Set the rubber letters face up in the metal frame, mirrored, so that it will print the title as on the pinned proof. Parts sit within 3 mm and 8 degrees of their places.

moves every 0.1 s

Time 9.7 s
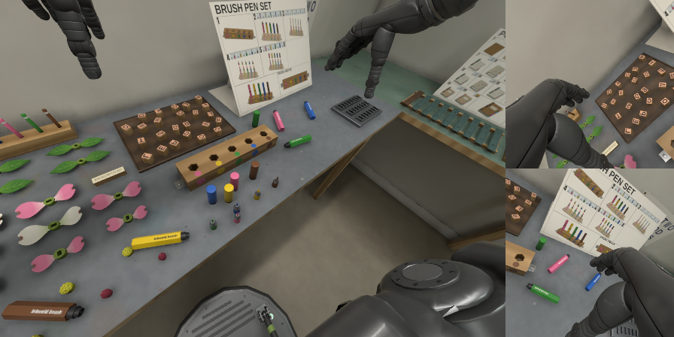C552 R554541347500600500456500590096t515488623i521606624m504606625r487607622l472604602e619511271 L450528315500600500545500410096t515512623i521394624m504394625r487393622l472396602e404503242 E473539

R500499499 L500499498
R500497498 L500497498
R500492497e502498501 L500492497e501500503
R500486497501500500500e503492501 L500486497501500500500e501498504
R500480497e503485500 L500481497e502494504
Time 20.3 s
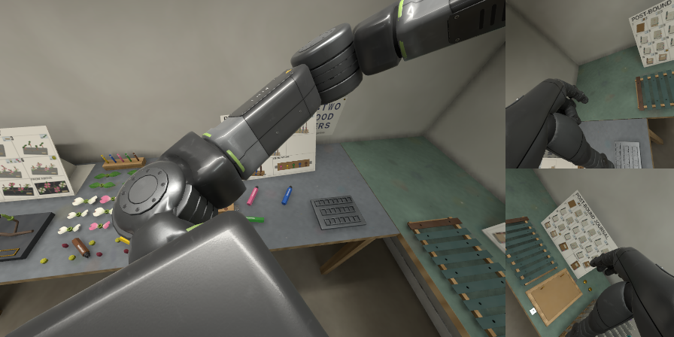C548 R650548208500600500583500555096t515488623i521606624m504606625r487607622l472604602e580511135 L604536310500600500417500444061t515507624i515405626m506456575r490460566l479461560e528529335 E557548

L483516549494492500500t500488500i500511500e468500530
L477520560492490501500t500491500i500511500e465512533
L474524565491488501500t500489500i500511500e465520532
L472525565490486500500t500489500i500511500
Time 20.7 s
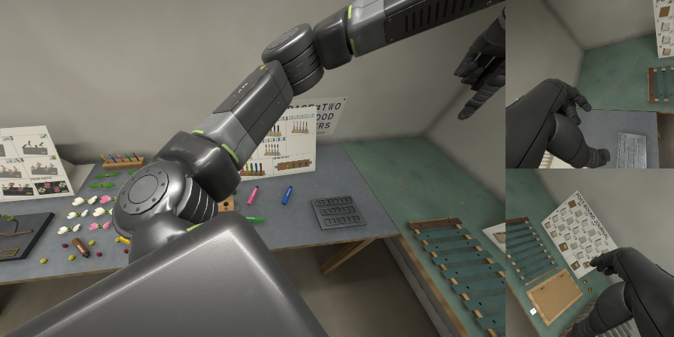C548 R650548208500600500583500555096t515488623i521606624m504606625r487607622l472604602e580511134 L597543330499600490425493434040t515493625i515421626m506456575r490460566l479461560e515532347 E557548

L469525564488483499500t500490500i500512500
L466525562486481498500t500491500i500506500
L463526563485479497500t500491500i500505500
L460525561484477496500t500494500
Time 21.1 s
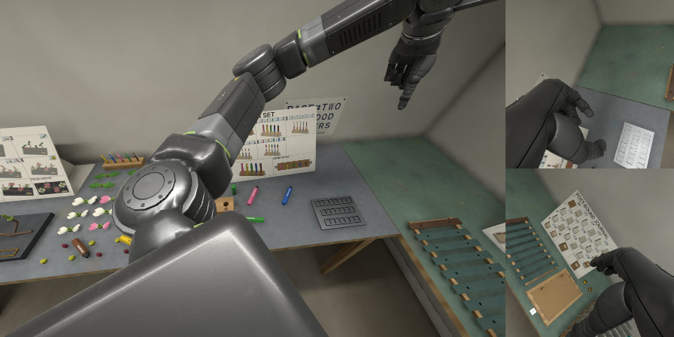C548 R650548208500600500583500555096t515488623i521606624m504606625r487607622l472604602e580512134 L585553354506596473442482420023t515481625i515431626m507456575r490460566l479461560e499542357 E557548

L458526560484475495500t500493498i501511497m500500499r500500499l500500499e451520516
L456526557483473492500t500498500i500501500r501500500l500499500
L453527555482471490500t500497500i500501500
L451526551482470488500t501490498i501507498m500500498r500500498l501500498
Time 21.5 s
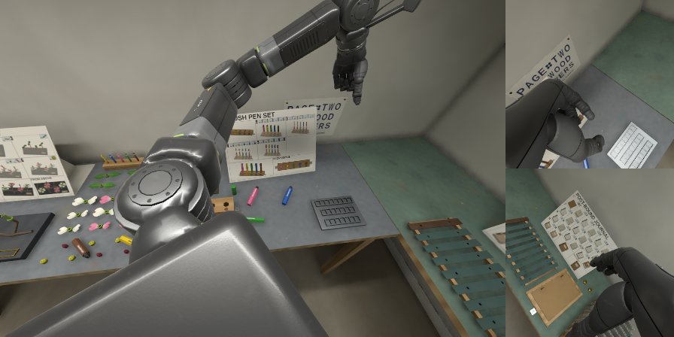C548 R650548208500600500583500555096t515488623i521606624m504606625r487607622l472604602e581512134 L570564376528586458470466411015t515476624i515435625m507456574r490460566l478461560e479551362 E557548

L450524547483470486500t500499500i500499500m500500501r499500500l501500500
L452523542486470484500i499495501
L454522538488470484500t499504501l500500501
L462518529490474485500r500500501
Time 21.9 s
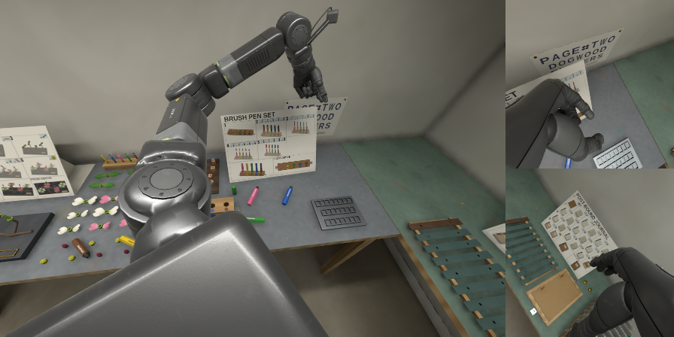C548 R650548208500600500583500555096t515488623i521606624m504606625r487607622l472604602e581512134 L553573393561568460498451413014t515474624i515433625m507456575r490460566l479461559e456557360 E557548

L471512521493480488500
L483507511496488492500
L493503505
hold
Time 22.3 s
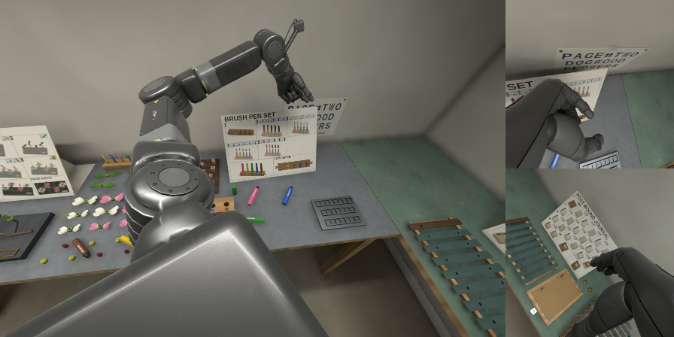C548 R650548208500600500583500555096t515488623i521606624m504606625r487607622l472604602e581512134 L546576399576558469508445417015t515474624i515433625m507456575r490460566l479461560e444557357 E557548

hold
hold
hold
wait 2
L500498499
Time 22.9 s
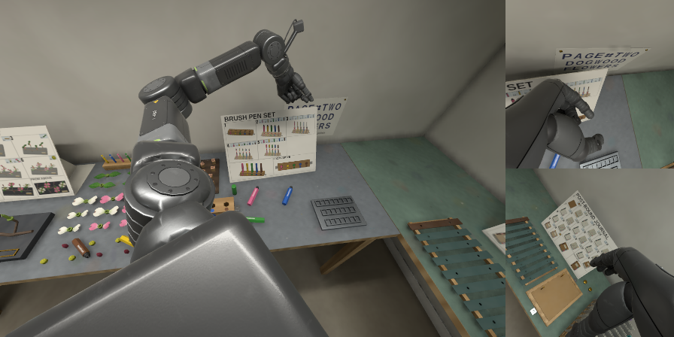C548 R650548208500600500583500555096t515488623i521606624m504606625r487607622l472604602e581512134 L546576399576558469508445417015t515474624i515433625m507456575r490460566l479461560e444557357 E557548

hold
hold
hold
hold
Le501504500
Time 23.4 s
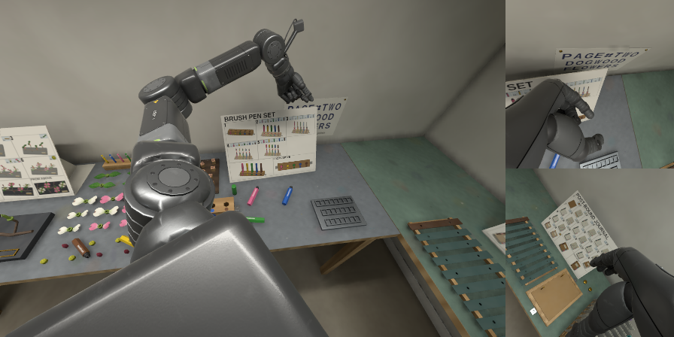C548 R650548208500600500583500555096t515488623i521606624m504606625r487607622l472604602e581512134 L546576399576558469508445417015t515474624i515433625m507456575r490460566l479461560e444557357 E557548

Le503511500
Le506515501
Le506518500
Le508520500
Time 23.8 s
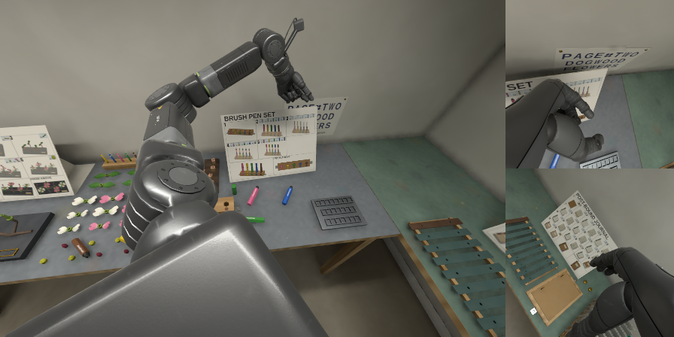C548 R650548208500600500583500555096t515488623i521606624m504606625r487607622l472604602e581512134 L545576399575558469508445417015t515474624i515433625m507456575r490460566l479461560e446561357 E557548

Le510521500
Le511523499
Le515525499
Le518527498
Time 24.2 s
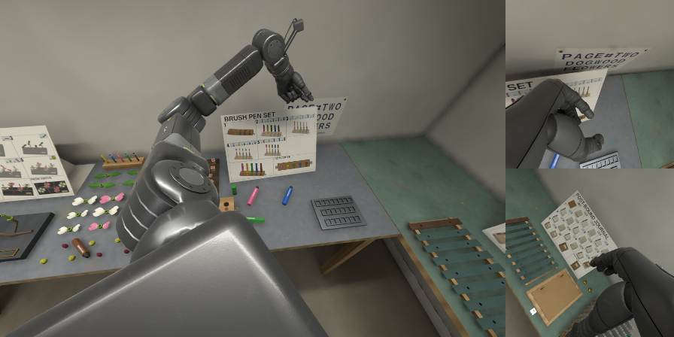C548 R650548208500600500583500555096t515488623i521606624m504606625r487607622l472604602e581512134 L545576399576558469508445417015t515474624i515433625m507456575r490460566l479461560e450570357 E557548

Le522530497
Le525530496
Le528529495
R500499500 Le530526494
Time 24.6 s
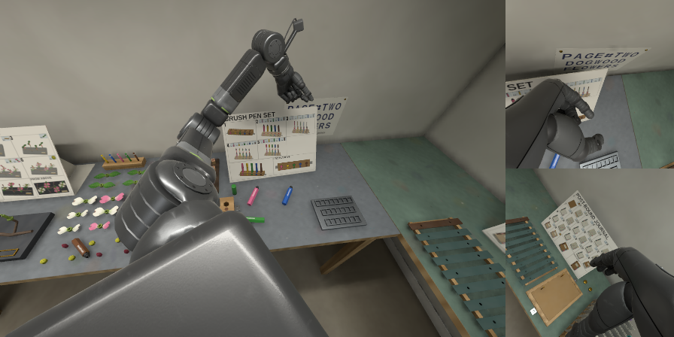C548 R650548208500600500583500555096t515488623i521606624m504606625r487607622l472604602e581512134 L545576399576558469508445417015t515474624i515433625m507456575r490460566l479461560e459581356 E557548

Le523518495
hold
hold
hold
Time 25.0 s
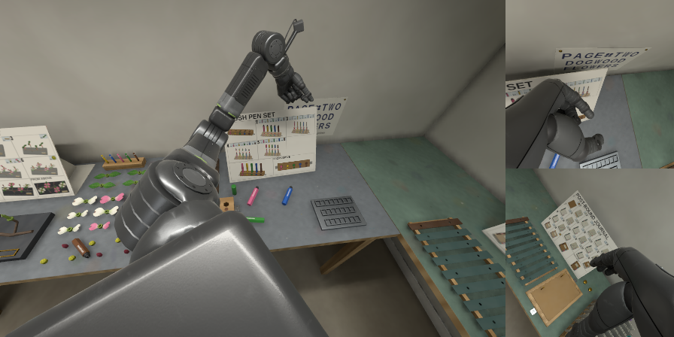C548 R650548208500600500583500555096t515488623i521606624m504606625r487607622l472604602e581512134 L545576399575558469508445417015t515474624i515433625m507456575r490460566l479461560e465586354 E557548

L490503493501500502500t500498500i500501500
L480508487502501504500t500495499i500505499m500500499r500500499
L465516478504502506500t500499500i500501500r501500500
L454521471505503508500r501500500
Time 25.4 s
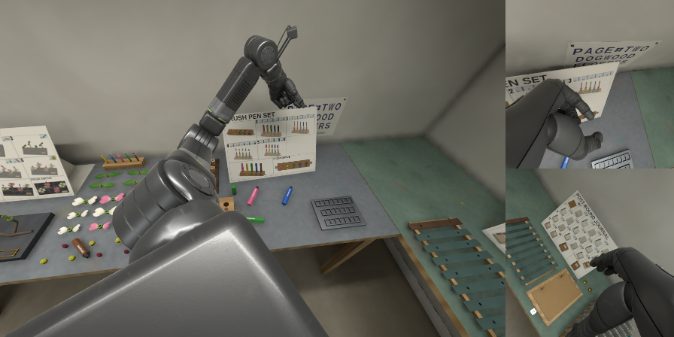C548 R650548208500600500583500555096t515488623i521606624m504606625r487607622l472604602e581512134 L536581393572563470510448415011t515471624i515435625m507456574r490460566l479461560e457588352 E557548

L445525467506503510500r500500501e452520476
L442527466507503511500r499500500e457525470
L441529467507503511500e463530463
L441531469507503511500
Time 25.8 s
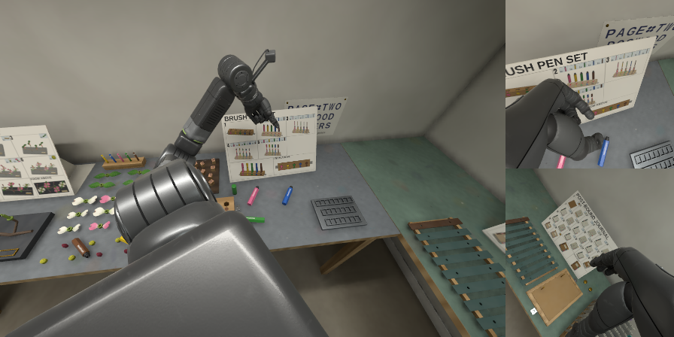C548 R650548208500600500583500555096t515488623i521606624m504606625r487607622l472604602e581512134 L514592381562575475513458410012t515472624i515434625m507456574r490460566l479461560e441598341 E557548

L441532472507504511500
L441534475507504511500e466526448
L440536480507503511500e454511443
L439539485507503511500e449501438
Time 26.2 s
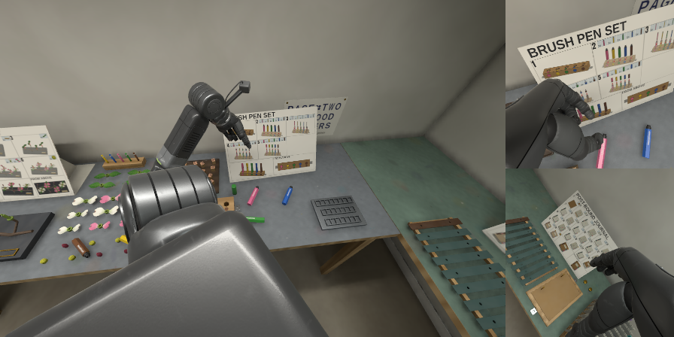C548 R650548208500600500583500555096t515488623i521606624m504606625r487607622l472604602e581512134 L491605372550585480515469406012t515472624i515434625m507456574r490460566l479461560e427607321 E557548

L440539494507503511500e458499439
L442541504508503510500e474504443
L448543519508503510500
L454544531508503510500
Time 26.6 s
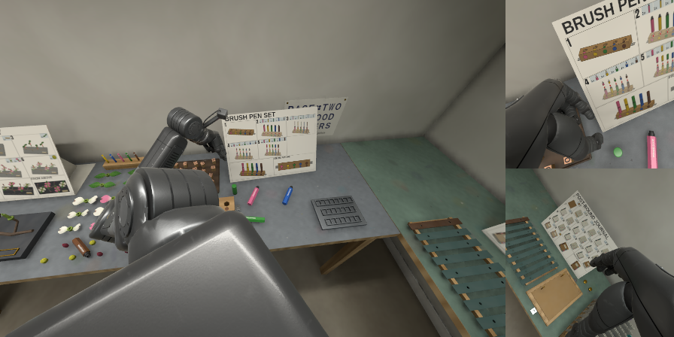C548 R650547208500600500583500555096t515488623i521606624m504606625r487607622l472604602e582511135 L469621376537592487514481403013t515473624i515434625m507456574r490460566l479461560e415608300 E557548

L461546540508503510500
L465548542509503510500
L470551538509503510500
L476552531509502509500
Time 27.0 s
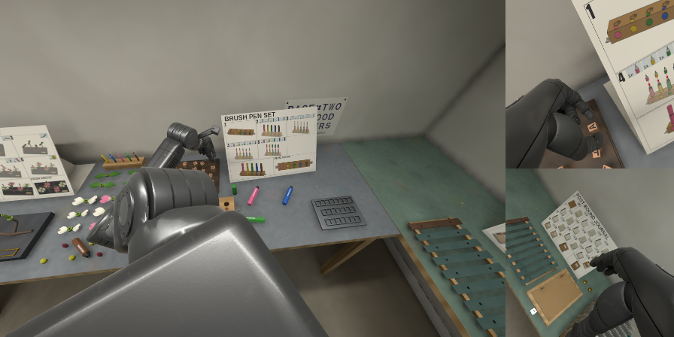C548 R650547208500600500583500555096t515488623i521606624m504606625r487607622l472604602e581511134 L456638389526596495511492401013t515473624i515434625m507456574r490460566l479461560e415608297 E557548

L486545519507501506500
L495534510505501504500
L500518504503501503500
L502507501
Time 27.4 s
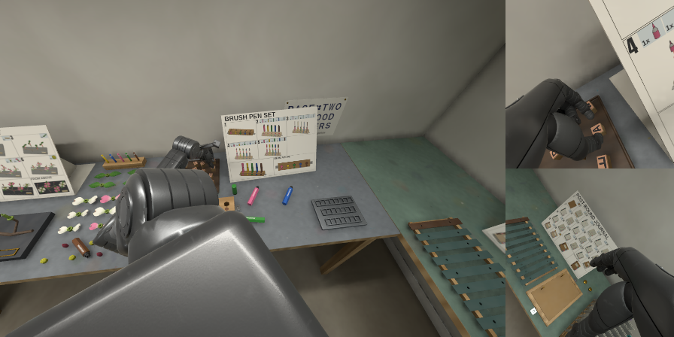C548 R650547208500600500583500555096t515488623i521606624m504606625r487607622l472604602e581511134 L451652395519598501510500400013t515473624i515434625m507456574r490460566l479461560e418611296 E557548

hold
hold
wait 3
L502500502
hold
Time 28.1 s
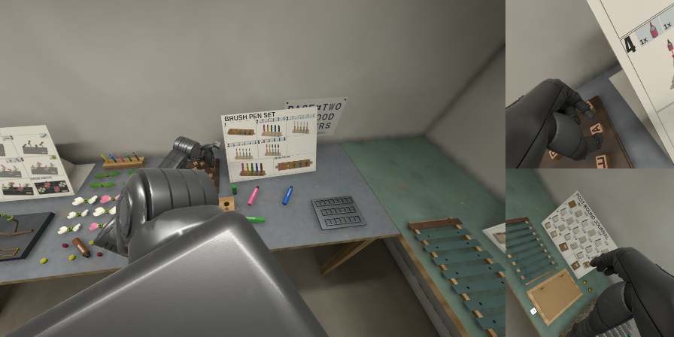C548 R650547208500600500583500555096t515488623i521606624m504606625r487607622l472604602e581511134 L451652394519598502510500400013t515473624i515434625m507456574r490460566l479461560e418612296 E557548

hold
hold
L497503501500499500500
L495508502500498500500
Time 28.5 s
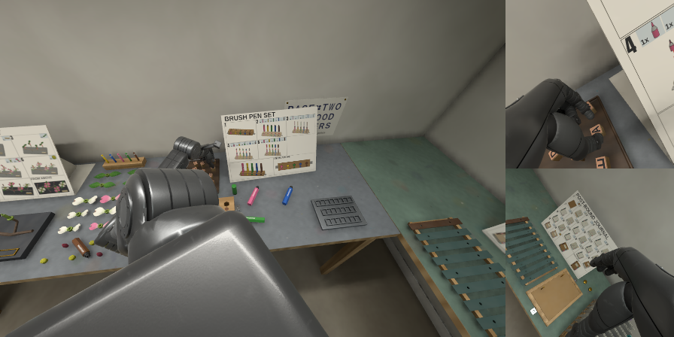C548 R650548208500600500583500555096t515488623i521606624m504606625r487607622l472604602e581511134 L451653395519598502510500401013t515473624i515434625m507456574r490460566l479461560e418612296 E557548

L495512502
L499514501
L501513500
L501510500
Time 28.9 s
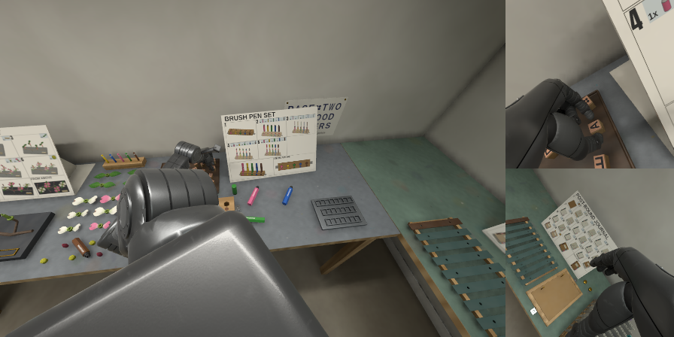C548 R650547208500600500583500555096t515488623i521606624m504606625r487607622l472604602e581511134 L450658395519598502512500401013t515473624i515434625m507456574r490460566l479461560e419613295 E557548

L501506501
L501504501
hold
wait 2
Lt500495500i500505500
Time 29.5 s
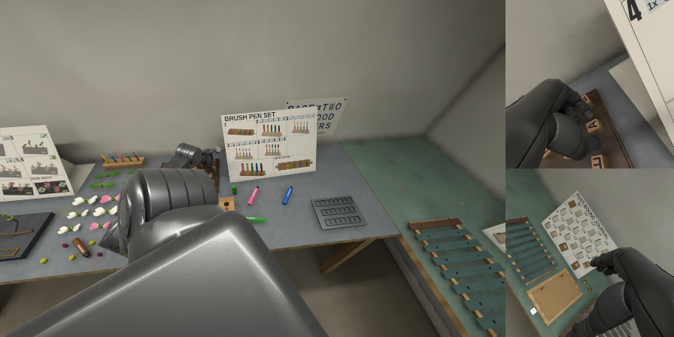C548 R650547208500600500583500555096t515488623i521606624m504606625r487607622l472604602e581511134 L450660395519598502511500401013t515473624i515434625m507456574r490460566l479461560e420614295 E557548

hold
L500500500i501506500
L500500500500501500500t500496500i501506500
Lt500496500i500502500
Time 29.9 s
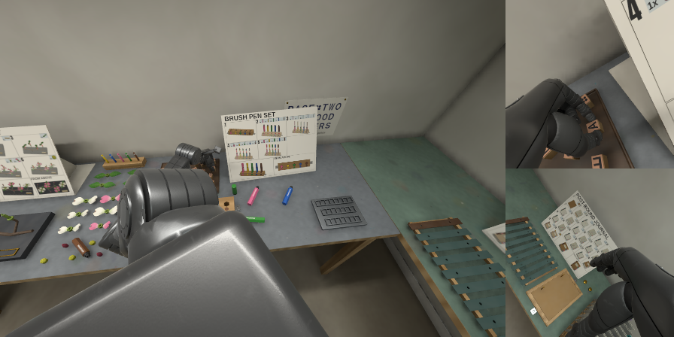C548 R650547208500600500583500555096t515488623i521606624m504606625r487607622l472604602e581511134 L450660395519598502511500401006t515468624i516439626m507456574r490460566l479461560e420614295 E557548

L501497501t501489497i502512496m500500499r500500499l500500499
L501488501t502477491i504523489m500500497r500500497l500500497e495495502
L502475499t503468485i506532483l501500497e491491502
L508461490500505500500t504469485m500500497r500500497
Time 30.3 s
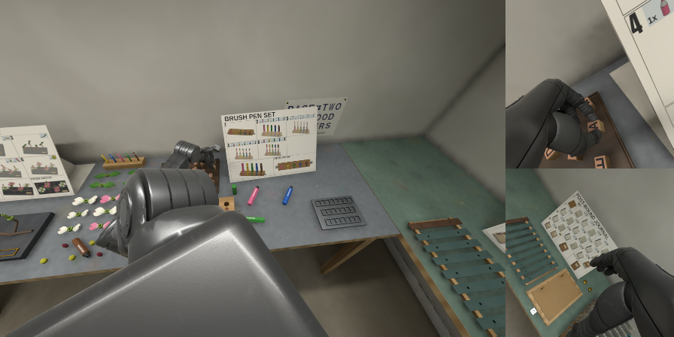C548 R650547208500600500583500555096t515488623i521606624m504606625r487607622l472604602e581511134 L450656395519598502511500401002t513466624i519442625m507456571r490460564l479461557e418612295 E557548

L516454478500512500500t506468485i503531484m500500497r500500497l501499498
L526461462500517500500t509468485m500500497l501500498
L534474449500519500500m500500497r500500497l500500498
L540489442499519500500t506476488i505523487m500500497r500499497l500500498
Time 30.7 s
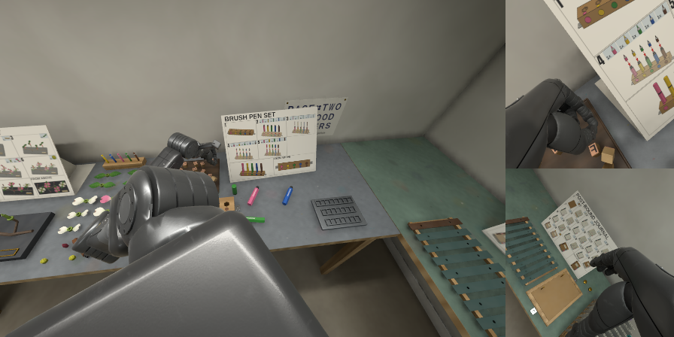C548 R650548208500600500583500555096t515488623i521606624m504606625r487607622l472604602e582512134 L458641382519598499492501400000t513458621i517451623m507456568r490460561l479460555e412607289 E557548

L544496442499520500500t506476488m500500497l500500498
L540499453499517500500t503502503i499496503m499501508r500500507l500501506
L524500475t503501503i499496503
Lt503499502i499499502m500500507
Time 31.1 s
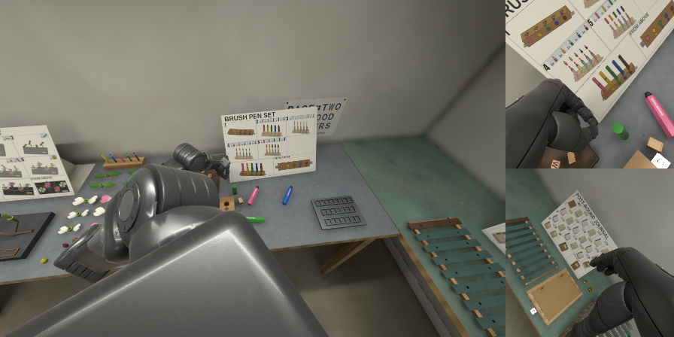C548 R650548208500600500583500555096t515488623i521606624m504606625r487607622l472604602e581511135 L472640365518598495471500404000t513460624i517448625m506457573r490460565l478461558e410606282 E557548

L501501501t503494498i501505498m500499501r500499501l500500501
L500500501500500500500t504481492i504520491m500500498r500499498l501499498
Lt504473488i505527487m500500497r500500497
Lt503481493i503519492m500500497r500500498
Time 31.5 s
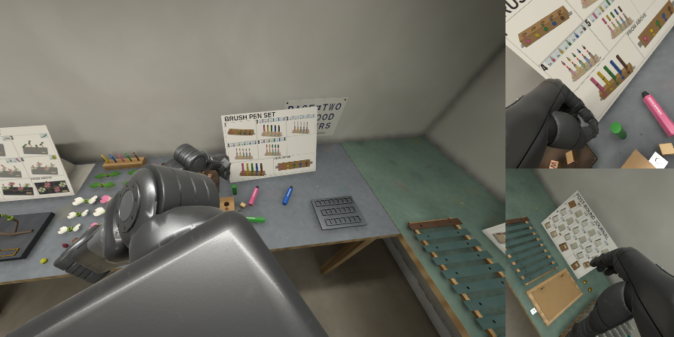C548 R650548208500600500583500555096t515488623i521606624m504606625r487607622l472604602e582511135 L472640364518598495471500404000t513458623i517450625m506457572r490460564l479461558e411606282 E557548

L502500500500504500500t504487494i503513494
L503501499499510499500t503502499i500498499m500500501r500500501l500500501
L504503498499519498500t501516500i497484501m500500503r500500502
L505505497498526497500t500518501i496481501m500500503r500500502l500500502e487483513
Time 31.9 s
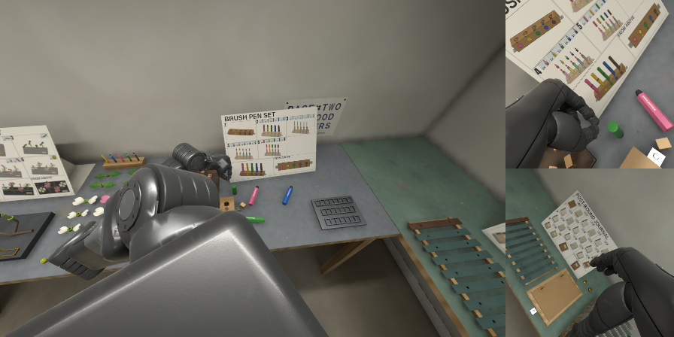C548 R650548208500600500583500555096t515488623i521606624m504606625r487607622l472604602e581511135 L473641364518598492460500408000t514461623i518445625m506457572r490460565l479460558e408603284 E557548

L506507496497532496500i497485501e494491517
L508507495497535496500e498494522
L509507494497536496500t501502500e500493529
L510507494496537496500t501500500
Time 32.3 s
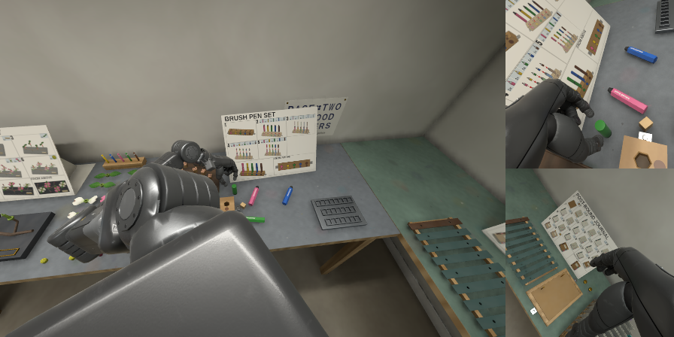C548 R650548208500600500583500555096t515488623i521606624m504606625r487607622l472604602e582511135 L476644361516597480424500435017t514475624i516431626m506457574r490460566l479460560e406599292 E557548

L511507494495536497500
L511508493495537498500
L512508491495537499500
L513509490495537499500t500499500
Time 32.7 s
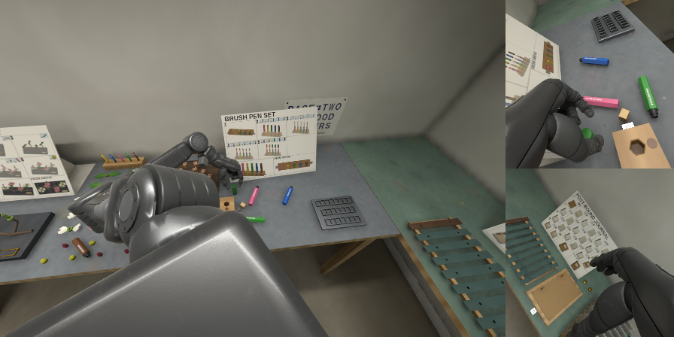C548 R650548208500600500583500555096t515488623i521606624m504606625r487607622l472604602e582511134 L479646358508595469404500473017t515475624i515430626m506457574r490460566l479460560e409597308 E557548

L515510489495536500500
L516512488495536500500
L517513486495535501500
L517514485496533501500
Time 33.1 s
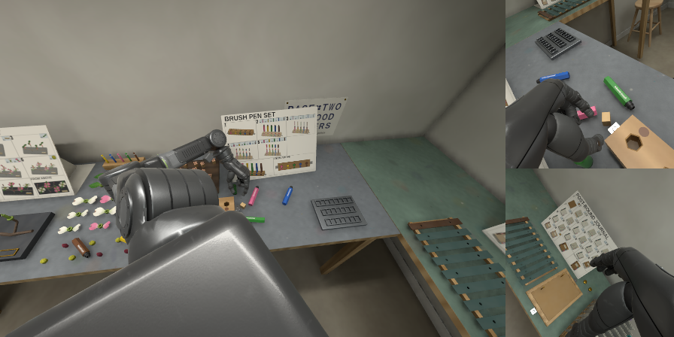C548 R650547208500600500583500555096t515488623i521606624m504606625r487607622l472604602e581511134 L484651352490592463404500527016t515474624i515430626m506457574r490460566l479460560e417595324 E557548

L516512485497527501500
L514511487498519501500
L510507491499511501500
hold
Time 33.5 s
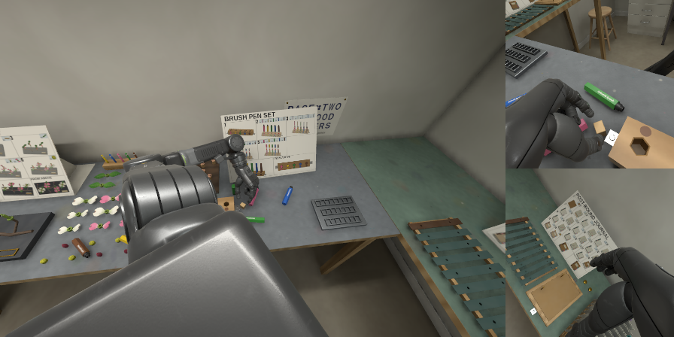C548 R650548208500600500583500555096t515488623i521606624m504606625r487607622l472604602e581511134 L489656347477591464416500554016t515474624i515430626m506457574r490460566l479460560e425596331 E557548

L501500499500501500500
hold
hold
hold
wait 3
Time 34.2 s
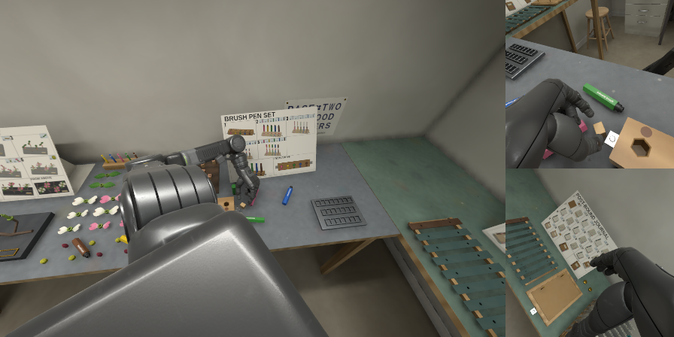C548 R650548208500600500583500555096t515488623i521606624m504606625r487607622l472604602e581511134 L489656347477591465416500554016t515474624i515430626m506457574r490460566l479460560e426596332 E557548

L501503498
L501506497
L500509497
L499510498
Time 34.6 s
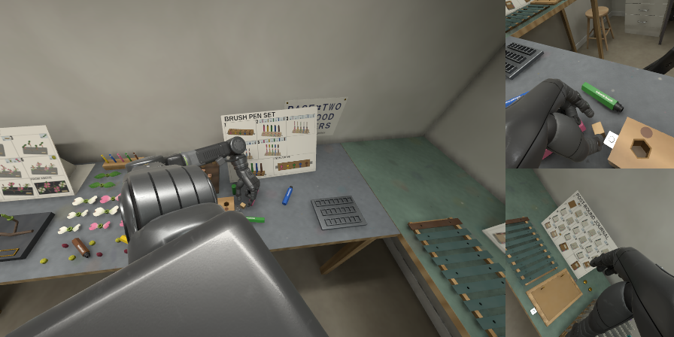C548 R650548208500600500583500555096t515488623i521606624m504606625r487607622l472604602e581511134 L489658346477591465416500554016t515474624i515430626m506457574r490460566l479460560e426597331 E557548

L499511498
L499510498
L500507499
L500505499
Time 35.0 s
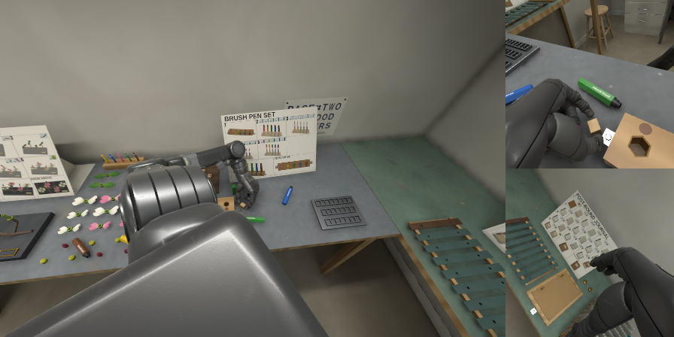C548 R650548208500600500583500555096t515488623i521606624m504606625r487607622l472604602e581511134 L489662345477591464416500554016t515474624i515430626m506457574r490460566l479460560e426599330 E557548

hold
hold
L500500500
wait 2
Lt500496501i500506500
